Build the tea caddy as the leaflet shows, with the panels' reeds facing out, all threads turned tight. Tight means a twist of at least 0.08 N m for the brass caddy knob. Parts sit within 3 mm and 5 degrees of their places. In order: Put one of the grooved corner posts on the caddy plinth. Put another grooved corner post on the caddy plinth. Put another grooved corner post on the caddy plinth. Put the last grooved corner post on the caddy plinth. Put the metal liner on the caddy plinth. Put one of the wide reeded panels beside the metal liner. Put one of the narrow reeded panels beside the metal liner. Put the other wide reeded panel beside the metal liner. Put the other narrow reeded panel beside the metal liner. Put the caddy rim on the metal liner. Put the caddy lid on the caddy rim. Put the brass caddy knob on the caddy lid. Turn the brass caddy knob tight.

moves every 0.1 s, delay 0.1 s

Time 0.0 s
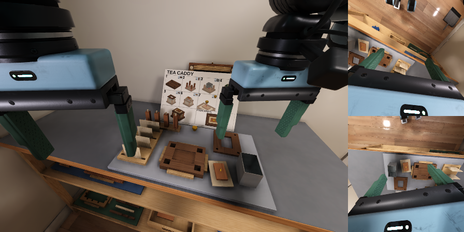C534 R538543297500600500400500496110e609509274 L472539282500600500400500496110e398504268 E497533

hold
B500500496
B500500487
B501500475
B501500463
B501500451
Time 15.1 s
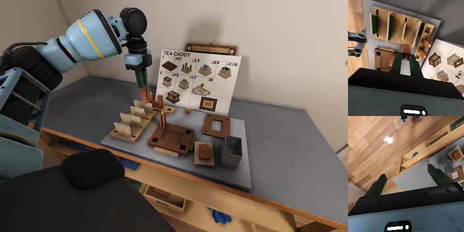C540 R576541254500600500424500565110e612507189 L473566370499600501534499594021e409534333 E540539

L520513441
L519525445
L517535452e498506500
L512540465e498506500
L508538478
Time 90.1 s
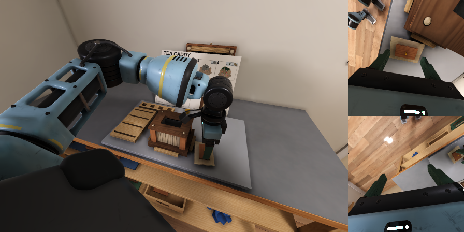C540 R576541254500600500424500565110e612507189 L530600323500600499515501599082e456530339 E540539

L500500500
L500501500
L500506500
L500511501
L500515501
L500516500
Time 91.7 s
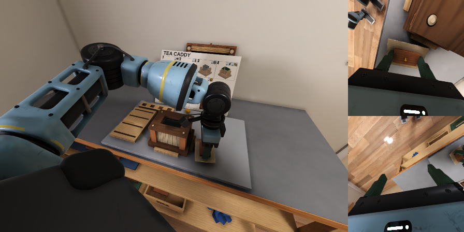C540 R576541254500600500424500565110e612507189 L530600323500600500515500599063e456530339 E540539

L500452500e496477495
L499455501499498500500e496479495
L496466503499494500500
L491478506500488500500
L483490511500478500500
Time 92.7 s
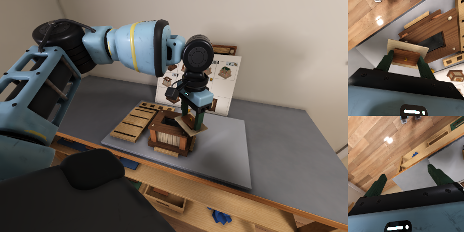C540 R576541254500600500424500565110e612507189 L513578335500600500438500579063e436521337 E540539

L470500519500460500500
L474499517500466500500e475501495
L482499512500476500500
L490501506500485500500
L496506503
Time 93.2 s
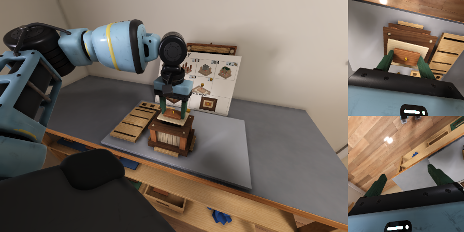C540 R576541254500600500424500565110e612507189 L501578342500600499406500535063e424522336 E540539

L499509501
L500506500500500500500
hold
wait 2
L500501499
L500502499
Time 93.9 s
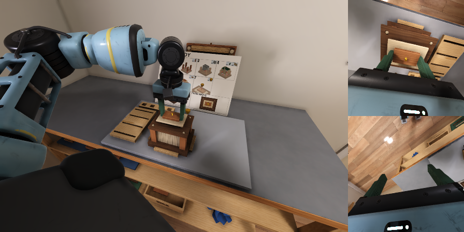C540 R576541254500600500424500565110e612507189 L501581342500600499406500533063e424523336 E540539

L499504500
L500505500
L500505500
L500505500
L500505500
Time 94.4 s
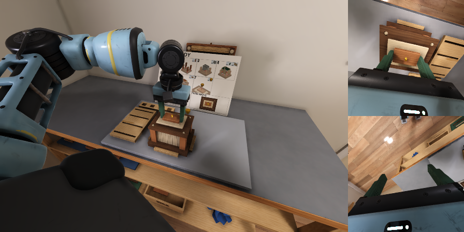C540 R576541254500600500424500565110e612507189 L500583342500600499406500533063e424524336 E540539

hold
hold
L500500500500500500513
hold
hold
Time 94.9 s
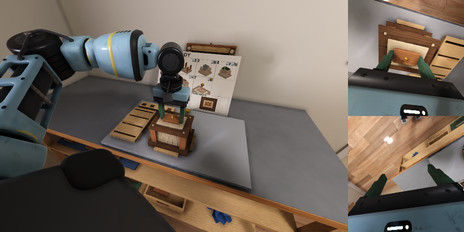C540 R576541254500600500424500565110e612507189 L500584342500600499406500533076e424525336 E540539

hold
hold
L500494500
L500486500
L500482500
L500483501500500501468
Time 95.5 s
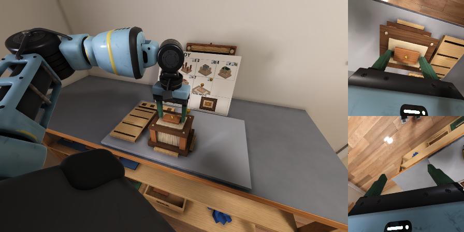C540 R576541254500600500424500565110e612507189 L500580342500600500406500533076e424523336 E540539

L503488506500499500500
L507496514500498500500e509495501
L513505529500495500500e517496503
L520513544500493500500
L524526554500491500500
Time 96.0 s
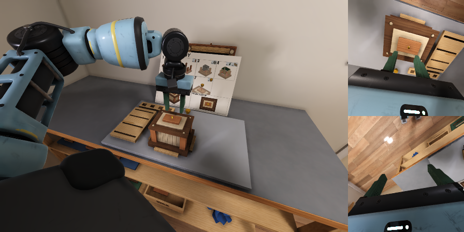C540 R576541254500600500424500565110e613507189 L505578352500600499404500528044e431522337 E540539

L526537559501490500500
L525542556501491500500e545520507
L523542551501491500500e548521504
L518534540501493500500
L512525527501496500500
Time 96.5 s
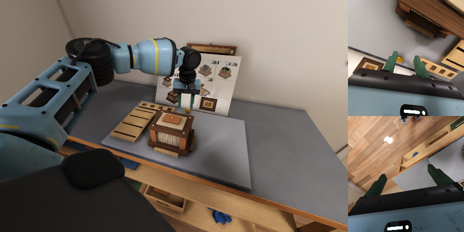C540 R576542254500600500424500565110e612507189 L518598381499600499401499511044e456534340 E540539

L507514515501497499500
L503505506
L500500502501500500500
hold
hold
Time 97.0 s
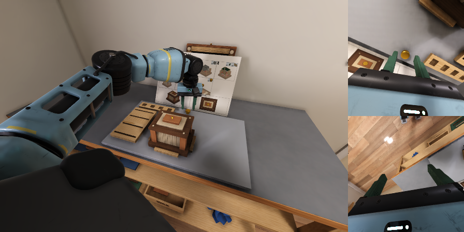C540 R576542254500600500424500565110e613507189 L520603386499600500400499508044e460537340 E540539

L501503501
L501507504
L501511504
L500514502
L500513501
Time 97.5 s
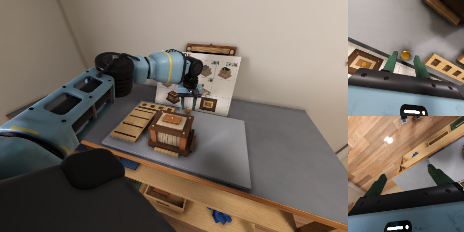C540 R576542254500600500424500565110e613507189 L521607388499600500400499508044e462539340 E540539

L500509500500500500460
L500504500500500500460
L500501500500500500462
hold
hold
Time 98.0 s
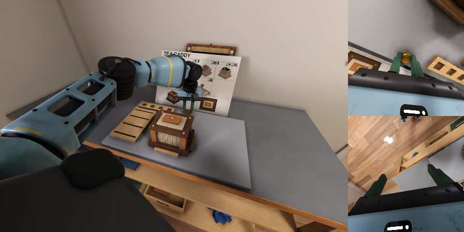C540 R576542254500600500424500565110e613507189 L521610388499600500400499508025e462541340 E540539

L500493500
L500483500
L498468495500497500500
Re500501500 L494454487500491500500e482472499
L489447476500483500500e471466498
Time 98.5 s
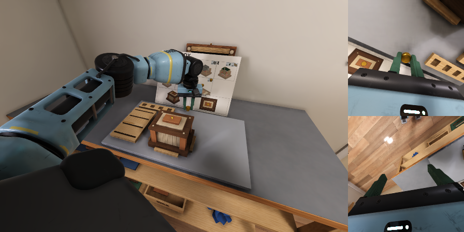C540 R576542254500600500424500565110e612507189 L520600386499600500400499505025e458533340 E540539

L483450463500475500500e461466496
L479456454500470500500e456470494
L476466447499466500500e457478493
L476476444499463500500e459483491
L475489444498463500500e462498494
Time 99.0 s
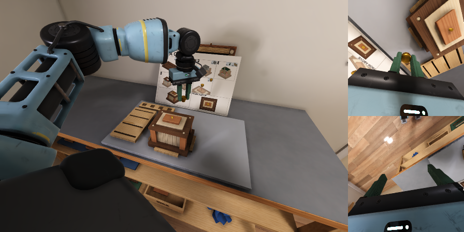C540 R576541254500600500424500565110e612507189 L510576363500600501412500453025e435518336 E540539

L477497449499466500500e467506496
L483501463499475500500e478503496
L491502478499484500500
L496505490
L499508497499498501500
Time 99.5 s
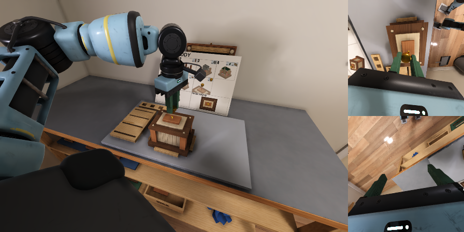C540 R576541254500600500424500565110e612507189 L501574343500600500443500418025e424520335 E540539

L500506500
L500502500500500500500
hold
hold
hold
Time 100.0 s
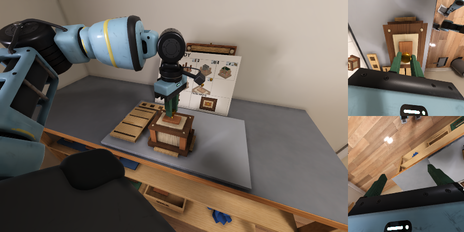C540 R576541254500600500424500565110e612507189 L500576343499600500443499418025e424520335 E540539

L500501500
L500502500
L499504500
L500505500
L500506500
L500505500
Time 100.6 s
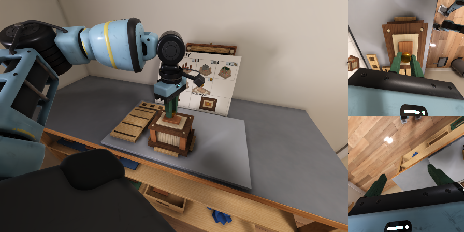C540 R576541254500600500424500565110e612507189 L500578343499600500443499418025e424521335 E540539

hold
hold
L500501500500516500500
L500501500500533500500
L500501500500545500500e499503501
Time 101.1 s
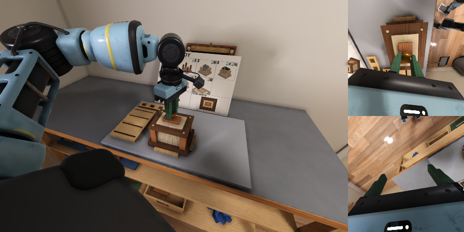C540 R576541254500600500424500565110e612507189 L500579343499600499430499429025e424522336 E540539

L500501500500552500500
L500501500500554500500
L500501500500554500500e499504501
L500501500500555500500
L500501500500555500500e499504501
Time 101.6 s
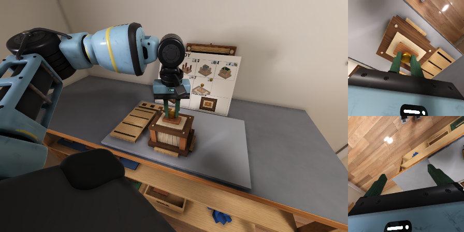C540 R576541254500600500424500565110e612507189 L500579343499600500402499518025e424525337 E540539

L499501500500555500500
L499501500500555500500e498502500
L500501500500555500500
L500501500500555500500
L500501501500555500500e500504501
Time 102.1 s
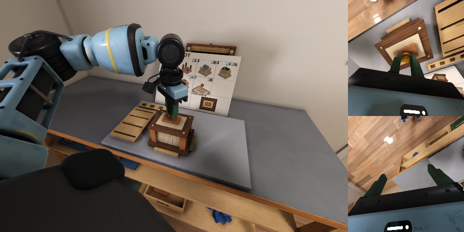C540 R576541254500600500424500565110e612507189 L500579343500600500466500594025e424527337 E540539

L500501501500555500500
L500501500500555500500
L499501500500554500500e500501500
L499501501500554500500
L500501501500555500500
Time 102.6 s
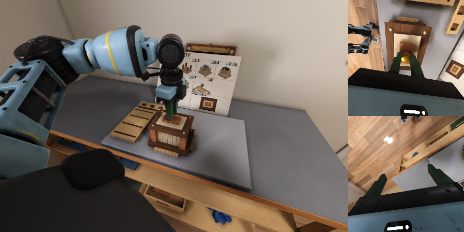C540 R576541254500600500424500565110e612507189 L500579343500600500563500577025e423528337 E540539

L500501500500555501500e501503501
L500501500500555500500
L500502500500555500500
L500501501500555500500e502503501
L500501501500555500500
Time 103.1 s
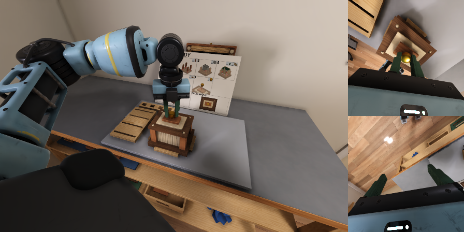C540 R576541254500600500424500565110e612507189 L500579342500600500599500484025e424530338 E540539

L500502500500554500500e500500500
L500502500500548500500
L500501500500539500500
L500501500500523500500
hold
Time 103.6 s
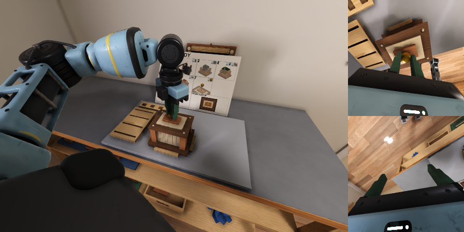C540 R576541254500600500424500565110e612507189 L500579343500600499553499415025e424532338 E540539

hold
hold
L500502500500483500510
L500502500500466500509
L500502500500454500500e500496499
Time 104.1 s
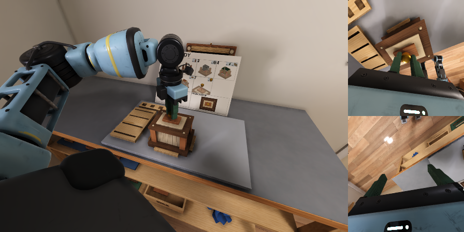C540 R576541254500600500424500565110e612507189 L500579343500600499564499423033e424532338 E540539

L501499500500448500500
L501499500500445500500
L500500500500444500500e500495499
L500500500500445500500
L500499500500445500500
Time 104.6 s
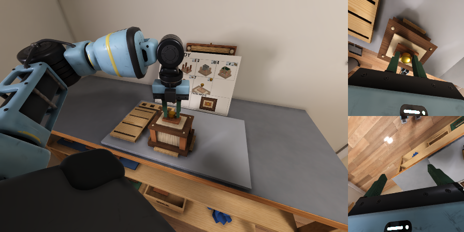C540 R576541254500600500424500565110e612507189 L500579343500600500599500512034e424530337 E540539

L500500500500444500500e500496499
L500500500500444500500
L500500500500445500500
L500500500500445500500e501495499
L500500500500444500500
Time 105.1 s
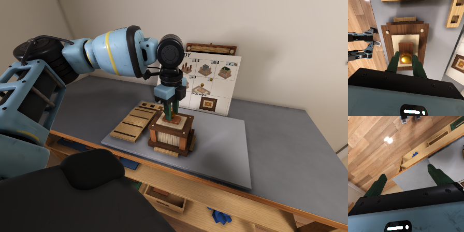C540 R576541254500600500424500565110e612507189 L500579343500600500539500592034e424528337 E540539

L500500500500445500500
L500500500499445500500e500496499
L500500500500445500500
L500500500500445500500
L500500500500444500500e500496499
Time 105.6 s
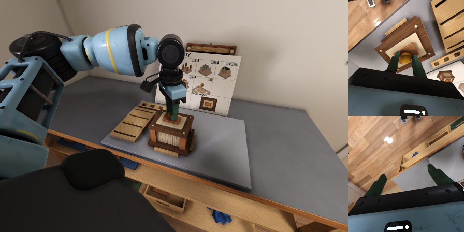C540 R576541254500600500424500565110e612507189 L500579343500600500440500580034e424526337 E540539

L500500500500444500500
L500500500500445500500
L500500500500445499500e499494498
L500500500500444499500
L500499500500445500500
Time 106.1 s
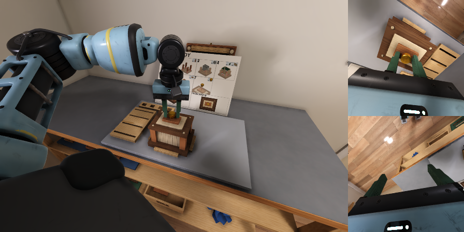C540 R576541254500600500424500565110e612507189 L500579343500600500401500488034e424523336 E540539

L500500500500446500500e501496499
L500500500500452500500
L500500500500463500487
L500500500500493500500
L500500500500524500500e500500500
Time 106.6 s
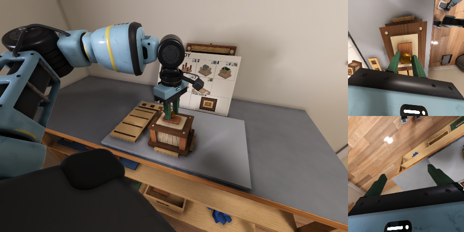C540 R576541254500600500424500565110e612507189 L500579343500600500441500419025e424523336 E540539

L500500500500544500500
L500500500500552500494
L500500500500555500500e500504501
L500500500500556500500
L500500500500556500500e500504501
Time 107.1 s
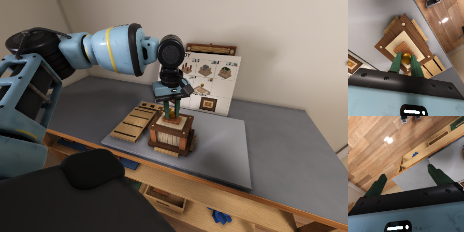C540 R576541254500600500424500565110e612507189 L500579343500600500400500494025e424524336 E540539

L500500500500555500500
L500500500500555500500e501503501
L500500500500555500500
L500500500500556500500e501503501
L500500500500556500500
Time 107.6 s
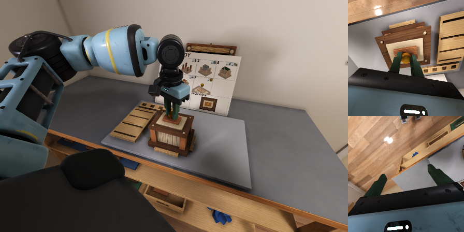C540 R576541254500600500424500565110e612507189 L500579343500600500445500583025e424527337 E540539

L500500500500555500500e500501500
L500501500500555500500
L500501500500556500500
L500501500500556500500e501503501
L500501500500555500500
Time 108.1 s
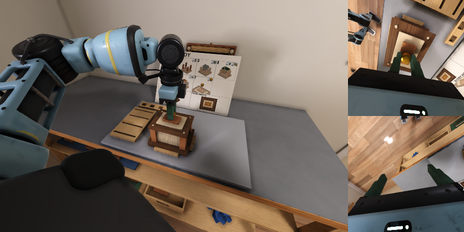C540 R576541254500600500424500565110e612507189 L500579343500600500545500589025e424528337 E540539

L500501500500555500500
L500501500500556500500e501504501
L500501500500556500500
L500501500501556500500e500500500
L500501500500555500500
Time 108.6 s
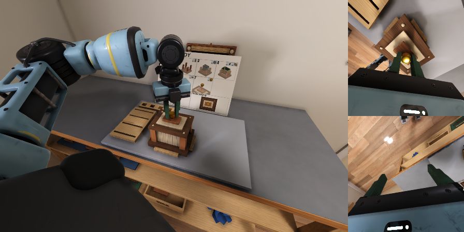C540 R576541254500600500424500565110e612507189 L500579343500600500600500505025e424530338 E540539

L500501500500548500500
L500501500500539500500
L499501500500523500500
L499501500500508500500
hold
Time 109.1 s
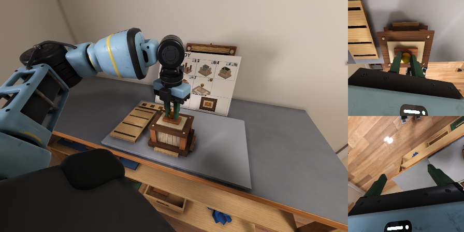C540 R576541254500600500424500565110e612507189 L500580343500600500581500441025e424532338 E540539

L500501500500500500500
L500501500500497500510
L500501500500484500508e499496499
L500500501500468500500
L500499500500455500500
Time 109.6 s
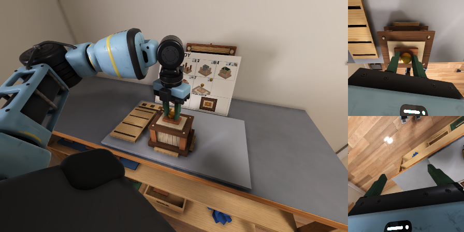C540 R576541254500600500424500565110e612507189 L500580343500600500589500455033e424531338 E540539

L500500500500448500500
L500500500500445500500e500495499
L500500500500445500500
L500500500500445500500
L500500500500444500500e500496499
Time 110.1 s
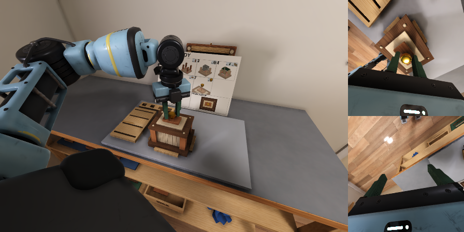C540 R576541254500600500424500565110e612507189 L500580343500600500586500550033e424530338 E540539

L500500500500445500500
L500500500500445500500
L500500500500445500500e500496499
L500500500500445500500
L500500500500445500500e500496499
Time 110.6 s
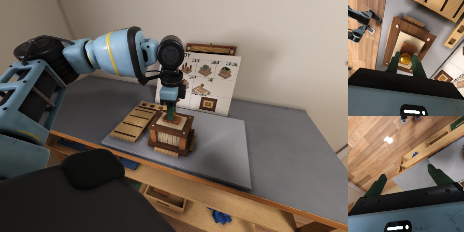C540 R576541254500600500424500565110e612507189 L500580343500600500500500600033e424527337 E540539

L500500500500444500500
L500499500500444500500e500496499
L500500500500445500500
L500500500500445500500e499493498
L500500500500445500500
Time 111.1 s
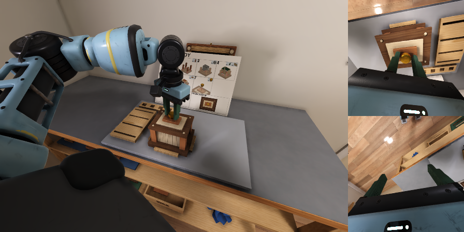C540 R576541254500600500424500565110e612507189 L500580343499600500413500550033e424525336 E540539

L501500500500444499500
L500500500500444500500
L500500500500445500500e500493498
L500500500500446500500
L500500500500452500500
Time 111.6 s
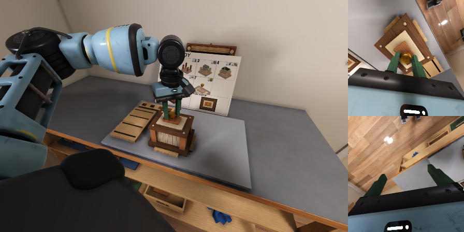C540 R576541254500600500424500565110e612507189 L500580343500600500414500449033e424523336 E540539

L500500500500463500488
L500500500500493500500
L500500500500524500500e498501500
L500500500500544500500
L500500500500553500500e499504501
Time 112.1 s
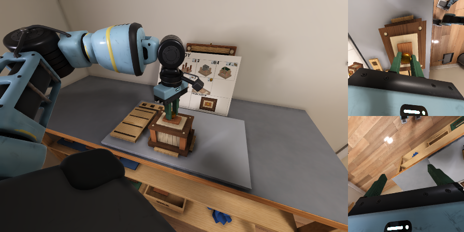C540 R576541254500600500424500565110e612507189 L500580343500600500422500437025e424523336 E540539

L500500500500555500494
L500500500500555500500e501503501
L500500500500555500500
L500500500500555500500e500504501
L500500500500556500500
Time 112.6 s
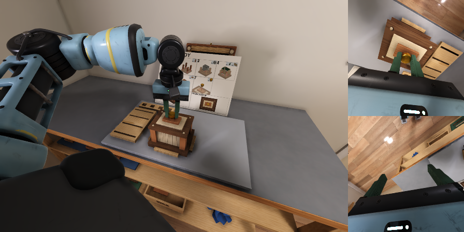C540 R576541254500600500424500565110e612507189 L500580343500600500406500535024e424526337 E540539

L500500500500556500500e501503501
L500500500500556500500
L500501500500556500500e499501500
L500501500500555500500
L500500500500555500500
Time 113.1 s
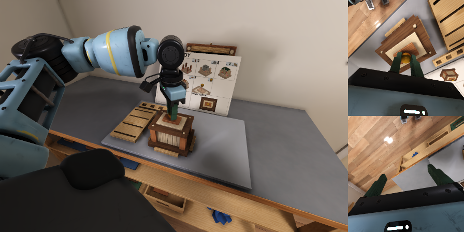C540 R576541254500600500424500565110e612507189 L500580343500600500485500599024e424527337 E540539

L499500500500556500500
L500501500500556500500e501503501
L500501500500555500500
L500501501500555500500e500500500
L500501501500556500500
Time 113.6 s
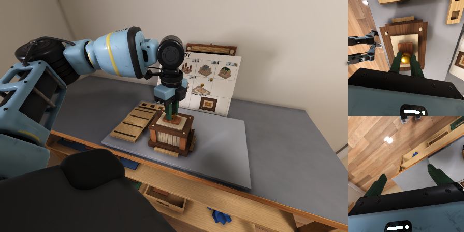C540 R576541254500600500424500565110e612507189 L501580343500600500578500563024e424529338 E540539

L500501500501556500500
L500501500501555500500
L500501500500554500500e500500500
L500501501500549500500
L500501501500540500500
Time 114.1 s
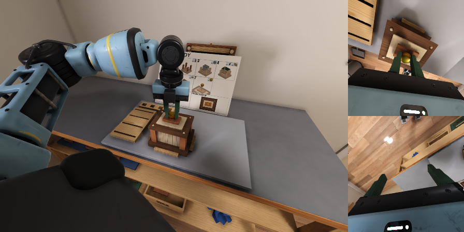C540 R576541254500600500424500565110e612507189 L500580343500600500594500466024e424531338 E540539

L500501500500523500500
hold
L500501500500501500500
hold
L500500501500497500510
